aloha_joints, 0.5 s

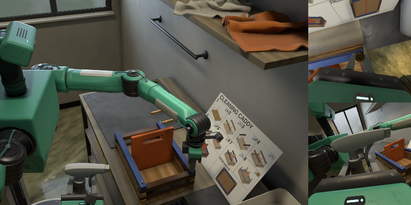R joints 72 106 -77 127 3 76 -87, 310 -321 313, -12 99 -1, 98 12 -17, 51. L joints 92 -5 -90 51 -88 91 -130, 691 -106 129, -1 0 -100, -11 -99 0, 25. Torso joints 564. Base. Camera 462 -945 1018, 7 82 -57, 100 -7 3
[1.599, -0.095, -1.576, 0.884, -1.540, 1.583, -2.270, 0.23, 1.257, 1.856, -1.341, 2.219, 0.044, 1.318, -1.517, 0.46, 0.564, 0.000, 0.000, 0.000]

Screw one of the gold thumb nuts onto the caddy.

[1.597, -0.097, -1.577, 0.875, -1.545, 1.586, -2.894, 0.00, 1.257, 1.856, -1.339, 2.219, 0.044, 1.318, -1.512, 0.42, 0.564, 0.000, 0.000, 0.000]
